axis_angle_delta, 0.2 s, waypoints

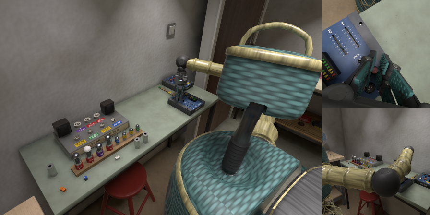R 675 -389 66, -26 23 -94, 65 76 1, 12. Base. Camera -89 347 741, 64 -50 -59, -59 -81 5

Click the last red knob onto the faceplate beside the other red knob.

position: 0.0 0.0 0.0; rotation: -0.44 0.90 0.02 0.5; gripper: 2.2
base: 0.0 0.0 0.0
